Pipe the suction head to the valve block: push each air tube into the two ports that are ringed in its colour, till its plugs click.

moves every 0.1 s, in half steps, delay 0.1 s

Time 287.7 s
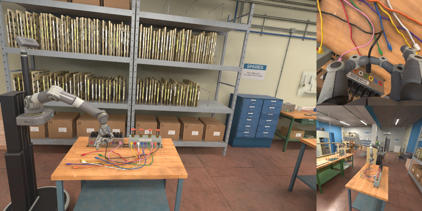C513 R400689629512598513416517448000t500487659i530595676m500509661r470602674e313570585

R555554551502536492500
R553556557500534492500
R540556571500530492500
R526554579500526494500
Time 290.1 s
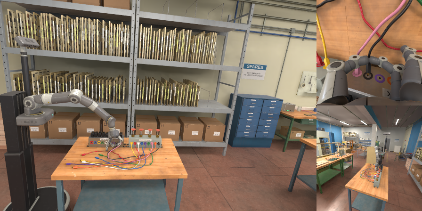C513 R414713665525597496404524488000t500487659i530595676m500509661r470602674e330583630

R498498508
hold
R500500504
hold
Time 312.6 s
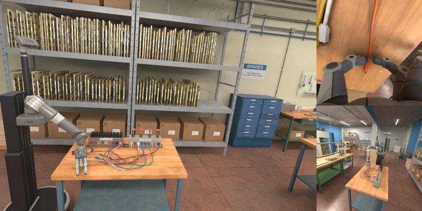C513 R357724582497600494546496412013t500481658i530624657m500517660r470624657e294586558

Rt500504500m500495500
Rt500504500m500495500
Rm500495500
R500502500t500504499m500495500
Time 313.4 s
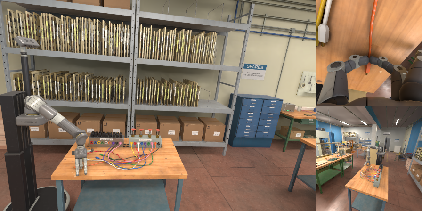C513 R357724581497600494546496412000t500488659i530624657m500509662r470624657e294586558

Rt500512492i500493506m500481487r500493506
Rt500516489i500492506m500475482r500493506
Ri500492506r500492506
Ri500492506r500492506
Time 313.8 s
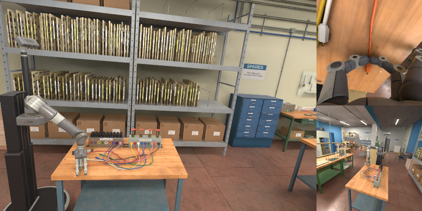C513 R356724581497600494546496412000t500488659i530617663m500509661r470618663e294586558

Ri500492505r500492506
R500496500i500492505r500492505
R500478500i500492505r500492505
R498460500i500492505r500493504
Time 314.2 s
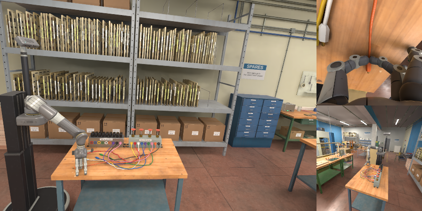C513 R356723581497600494546496411000t500488659i530608669m500509661r470608670e294585558

R500454500i500492505r500493504e486472498
R500460502i500491504
R500478500r500495502
R500494500i500495502
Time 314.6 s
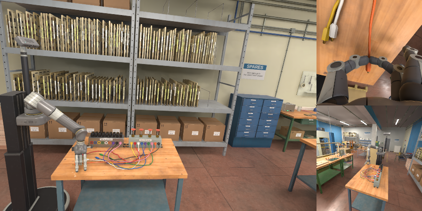C513 R356714581498600493546495412000t500488659i530597675m500509661r470601674e291579558

Rr500497501
Rr500496502
hold
R500498500
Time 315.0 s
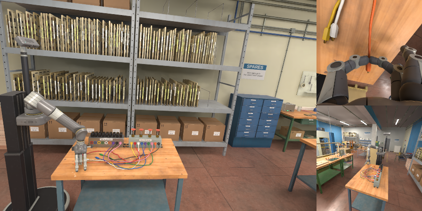C513 R356714582497600494546496412000t500488659i530594676m500509661r470596676e291579558

R504478500500504500500r500499500
R508454502500508500500
R516448504502520502500
R524454507504530502500
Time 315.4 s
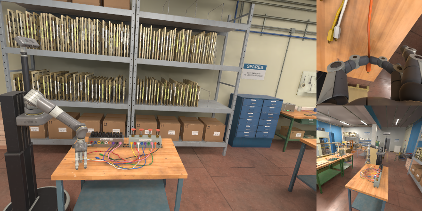C513 R358708582497600494542496409000t500488659i530594676m500509661r470594676e290575559

R530460507506536502500
R532464507506538502500
R530464507506536500500
R530466509506536500500
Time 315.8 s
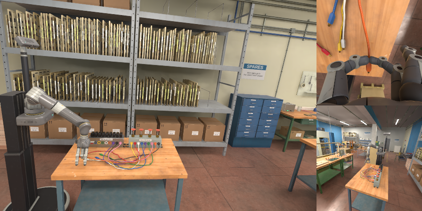C513 R364699583495600499516500401000t500488659i530594676m500509661r470594676e292571562

R530466507506536500500
R530466507506536500500
R530466509506538500500
R530466509506538498500
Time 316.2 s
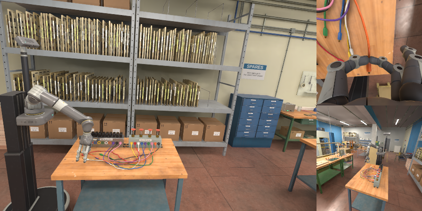C513 R370691585495600505487505401000t500488659i530594676m500509661r470594676e293567565

R530470513506536498500
R528478519506536498500e506494508
R529486529506536498500e504506500
R529492537504536496500e506510500
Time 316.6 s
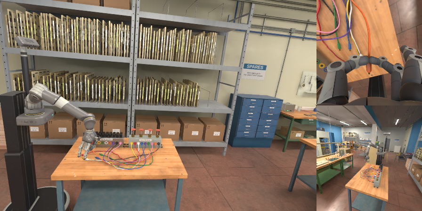C513 R377686589499599510460509409000t500488659i530594676m500509661r470594676e295565567

R527500543504536496500
R529504551504536496500
R529512559504536496500
R528520567504536494500
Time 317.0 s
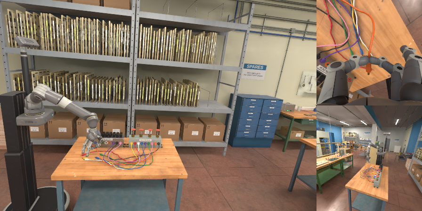C513 R384686599505599513436513424000t500488659i530594676m500509661r470594676e298566570

R528528575504536494500
R528534581504538496500
R528536585502538494500
R528538585502536494500
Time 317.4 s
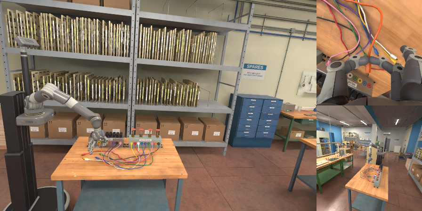C513 R390693616512598514418518446000t500488659i530594676m500509661r470594676e306565579

R526538589502536494500
R526540591502536494500
R520540593500530494500
R512540594500526494500
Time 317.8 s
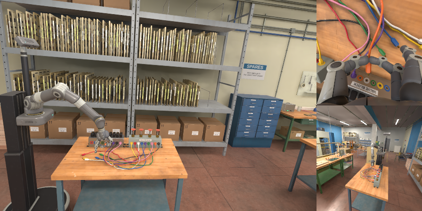C513 R396702636519597512407522470000t500488659i530594676m500509661r470594676e316566596

R504538586500520496500
R496534574500512498500
R494528560500506498500
R495522548500504498500
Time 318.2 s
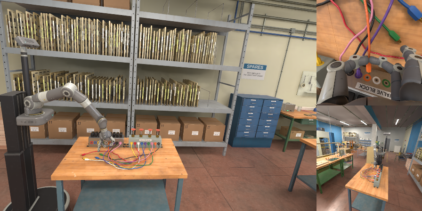C513 R397710654522597509404524483000t500488659i530594676m500509661r470594676e323568615

R495512530
hold
hold
hold
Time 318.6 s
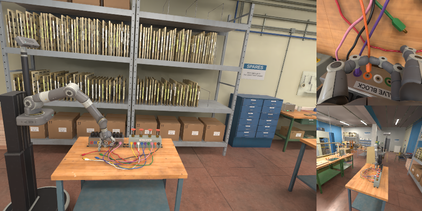C513 R396712659523597509404524484000t500488659i530594676m500509661r470594676e325569622

hold
hold
R498500504498504500500
R498500506496508500500
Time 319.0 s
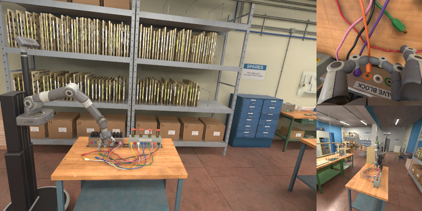C513 R396712659523597509404524484000t500488659i530594676m500509661r470594676e325569622

R498500508496510500500
R498498508496510500500
R498498506496508500500
R498498508496508500500
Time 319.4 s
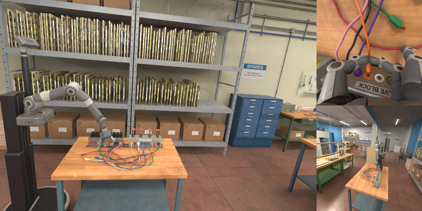C513 R395712660524597504403524490000t500488659i530594676m500509661r470594676e325567629

R498500508
R498500510
R498500508
R500500508
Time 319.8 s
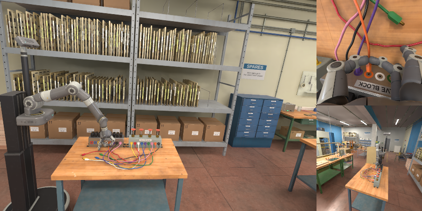C513 R395712662524597502403524493000t500488659i530594676m500509661r470594676e325566633

R500500508
R498500508
R498500506
Rm500476483
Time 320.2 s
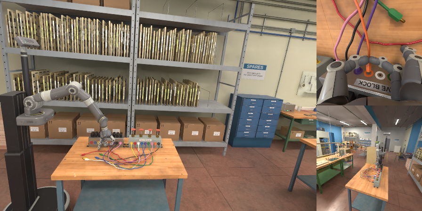C513 R395712663524597502403524493000t500488659i530594676m500509661r470594676e325566634

hold
hold
R500498510498494500500
R498498518496488500500
R495498524e497496526
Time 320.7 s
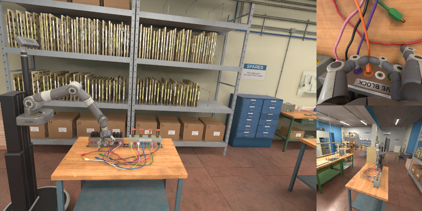C513 R395712664524597502403524491000t500488659i530594676m500509661r470594676e325566635

R495500526498496498500t500515490e497496528
R495500530t500513491i500501500m500479486r500501500e499500520
R495500534t500511493i500504499m500482489r500504499e500502518
R495498536t500509494i500506497m500486491r500506497e500500520
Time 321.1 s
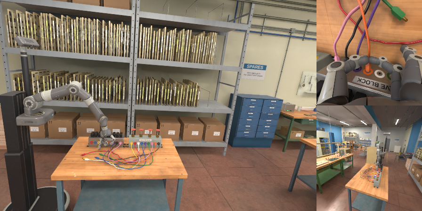C513 R394712666525597500404524487000t500488659i530595676m500509661r470595676e325566638

R495498540t500507496i500508496m500489494r500508496e499500522
R495498542t500504497i500510494m500493496r500510494e497500524
R493498540i500511493r500512493e497500522
R495498528i500510494r500512493e498498514
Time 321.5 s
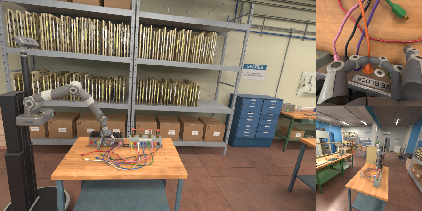C513 R394712667524597501404524486000t500488659i530603672m500509661r470602673e325566639

R498498516i500508495r500510494e500498506
R498498508r500506495e500498504
R500498500i500503498r500503497e500498500
R500498496r500503498e498498500
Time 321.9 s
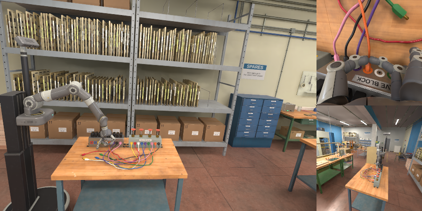C513 R394712667524597501404524486000t500487659i530614665m500509661r470613666e325566637

R500498496t500505497e498498500
R500498496i500499500m500492496r500500501e500500500
R500498494500502500500t500506497i500497502m500491495r500498501
Rt500506496i500495503m500490494r500499500
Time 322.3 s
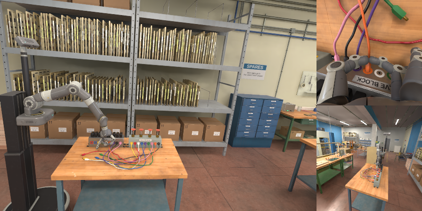C513 R394712666525597501404525486000t500487659i530615664m500509661r470617664e325566637

R500500496t500507496i500495504m500489494
R500500496r500505496
R500500498t500503497i500502499m500494496r500510493
R500500502t500497498i500509493m500503498r500508494
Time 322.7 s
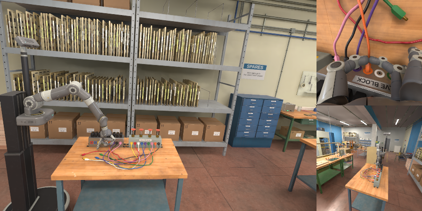C513 R394712666525597501404525487000t500487659i530611668m500509661r470611668e325566637

R500500502t500493499i500513490m500509499r500511491
R498496502t500492500i500511491m500510500
R494478492r500505495
R493460480500498500500t500497500m500503500
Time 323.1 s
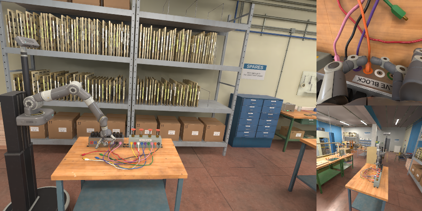C513 R394712666525597501404525487010t500482658i530623659m500515660r470622659e325566637

R489454470500494502500i500503497
R485458464500488504500
R483474462500480506500
R481490462500472506500
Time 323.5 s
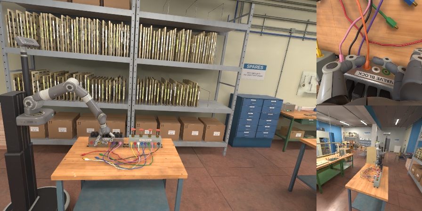C513 R392703660524597502404524483015t500479658i530622660m500518660r470624657e321558630

R479496461502466506500i500504496
R477496459500464508500
R477496459500464508500
R479498461500464508500
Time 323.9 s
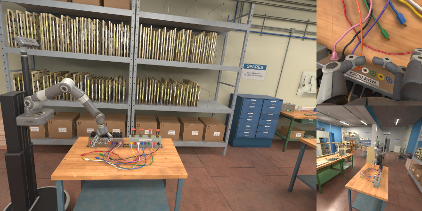C513 R387701652518598506411519460016t500479658i530622660m500518660r470624657e319559614

R479498459498464506500i500505496
R479498459498464506500
R477498461498464508500i500502498
R477498461498464508500
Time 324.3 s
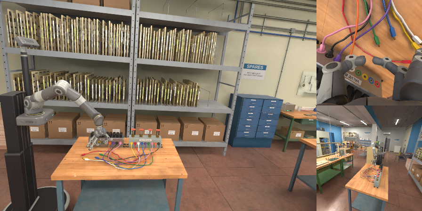C513 R382700643511599509425514436016t500479658i530625657m500518660r470624657e316562600

R479498461496464506500
R477498461496464506500
R477498461496464506500
R477496459496464506500
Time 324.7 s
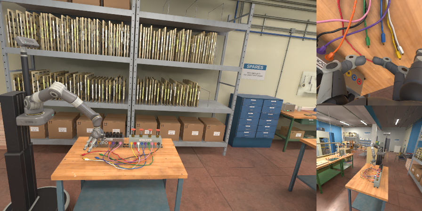C513 R377700634504600508445509417016t500479658i530625657m500518660r470624657e312564590

R477496459494464504500
R477498461494464504500
R477498463494466504500
R477498461494466504500
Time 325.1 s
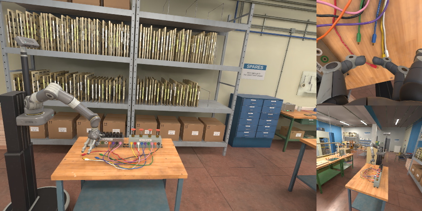C513 R372699625499600504470504405016t500479658i530625657m500518660r470624657e309565583

R477496461494464504500
R477496461494464504500
R477498461492466502500
R477498463492468502500
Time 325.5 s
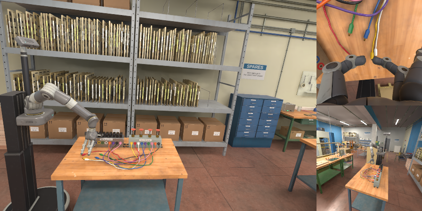C513 R367698617496600499497499400016t500479658i530625657m500518660r470624657e305565579

R483498472494474502500
R488498482496482500500
R494498490498490500500
hold
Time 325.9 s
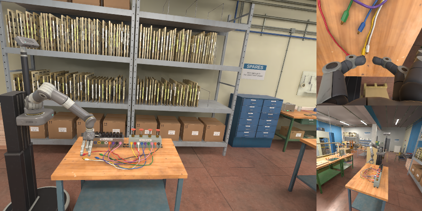C513 R363698610496600494518494402016t500479658i530625657m500518660r470624657e302564576

R500500500
hold
R498502500500502500500m500499500
R488514504500508500500t500502499i500498502m500496498r500498502
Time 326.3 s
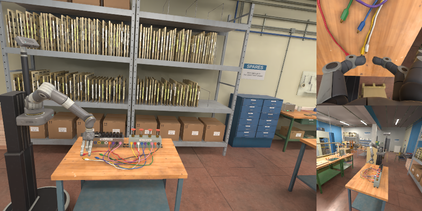C513 R363698610496600493519494402016t500479658i530625657m500518660r470624657e302564576

R474528507500514500500t500501500i500499500m500499500r500501500
R462544513500522498500t500502499i500499501m500498499r500499501
R454556515500530498500t500501501i500501499m500501501r500501500
R452564515502530498500
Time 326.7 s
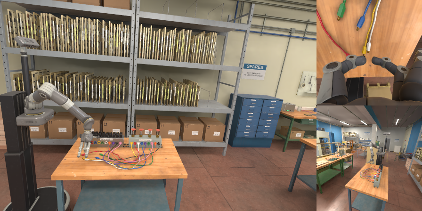C513 R358704611496600494508494401013t500480657i530623658m500516659r470625657e303564577

R456566513502526498500
R472560507500516500500
R488550504500506500500
R498538502
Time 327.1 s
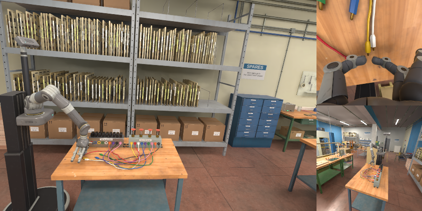C513 R349718614495600495489495401013t500481658i530624657m500517660r470624658e308569579

R500526500
R500514498
hold
hold
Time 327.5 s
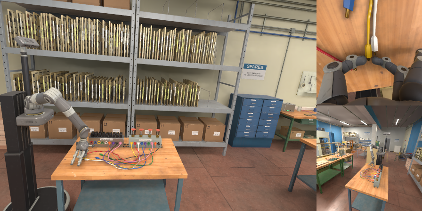C513 R348724614496600496489495401013t500481658i530624657m500517660r470624658e310574579

Rt500504499m500496500
Rt500505499m500495500
Rt500505500m500495500
Rt500504500m500495500
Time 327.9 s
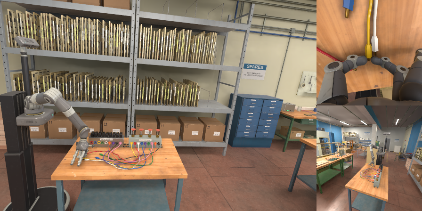C513 R348724614496600496489495401007t500483658i530624657m500514660r470624658e310573579

Rt500499500m500495500
Rt500503497i500498502m500493496r500499500
Rt500507494i500493506m500487491r500496503
Rt500512492i500493506m500483487r500493506
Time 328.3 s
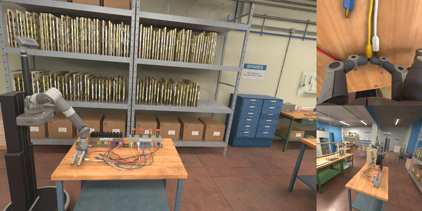C513 R348724614496600496489495401001t500485658i530624657m500510660r470623659e310573579

Rt500509495i500492506m500488492r500494505
Rt500507497i500492506m500491495r500494505
R500502500t500506498i500492506m500493497r500494504
Ri500492505
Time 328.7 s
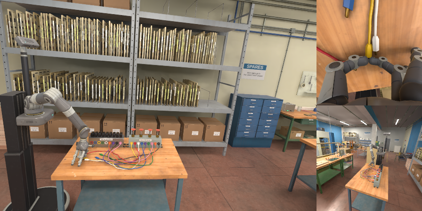C513 R348724614496600496489495401000t500486657i530615665m500508659r470613667e310573579

R500498500t500506497i500492505m500491496r500496503
R500478498t500508496i500492505m500489494r500495503
R500458494t500509495i500492505m500487492r500496502
R501448476500492500500t500508495i500493504m500489493r500499501
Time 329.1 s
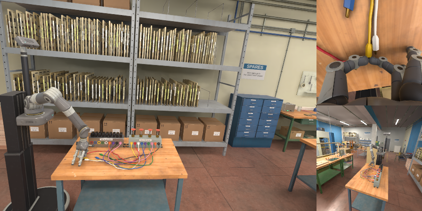C513 R348722614496600496489495401000t500487657i530606671m500508659r470607671e309572580

R499450462500484500500t500505496m500492495r500497501
R501470452500478500500t500507496m500490494
R501494448500474502500t500508495i500498501m500488492r500498501e469510459
R501504448500474500500t500510494m500485491r500496502
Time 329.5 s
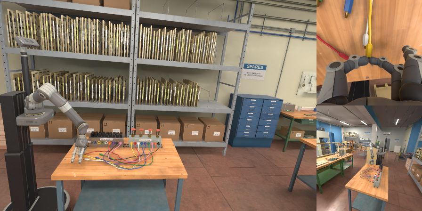C513 R348712606497600495500495400000t500487657i530599675m500509659r470602673e302565575

R501504448500474500500t500511493m500483489
R499506450500474500500t500512492m500481487r500497501
R499514452500476500500t500513491r500498501
R501530462500482500500t500514491m500479486r500498501
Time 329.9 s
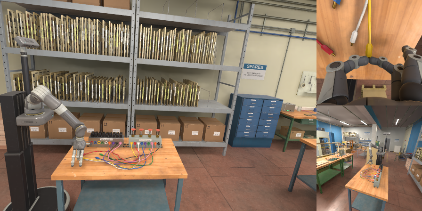C513 R349714595497600494520495402000t500487657i530598675m500509659r470598675e296569567

R501542478500488500500r500497501
R500542492
R500534498t500511494m500483490r500499500
R498520500t500504498m500494497r500501500
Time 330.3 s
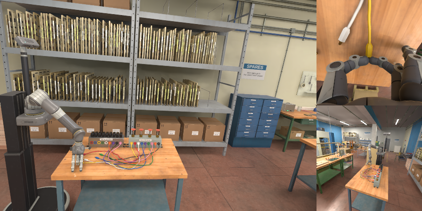C513 R349721589498600494530495405000t500487658i530598675m500509660r470595676e296576563

R498512498500500500500t500499500m500501500
Rt500497500m500502500
Rt500496500i500498501m500504500r500501500
Rt500495500m500505500
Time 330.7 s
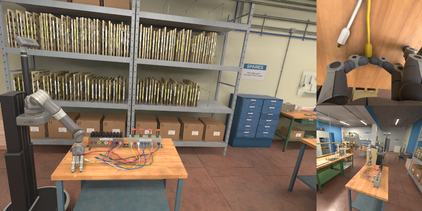C513 R349723590499600492530493405000t500486658i530600674m500510660r470596676e298576565

Rt500494500i500507496m500508500r500507496
Ri500517489r500519488
Ri500520487r500521486
Ri500516488r500521484
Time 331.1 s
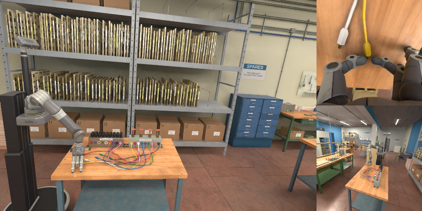C513 R349724589499600492530493405013t500480658i530606671m500517660r470604672e298576565

Ri500512490r500513490
R500498502i500505495r500506495
R500494500
R500474500i500504496e488484496
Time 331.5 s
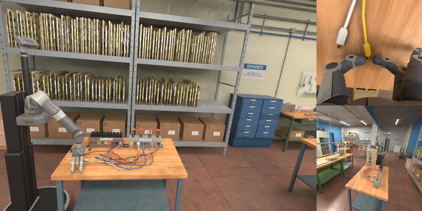C513 R349724589498600494530495405016t500479658i530622660m500518660r470625657e297577564

R504450506e484468500
R515438528500506500500e498460516
R529440557500512502500
R538448573500516504500r500501500
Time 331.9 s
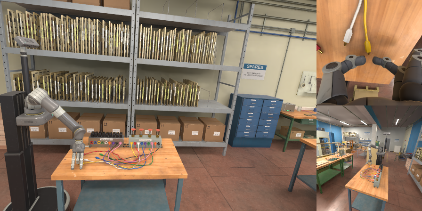C513 R350715592498600494528495404016t500479658i530621660m500518660r470624657e295571565

R542458577500516502500
R534470563500514502500
R523480543500510502500
R511490520i500505496
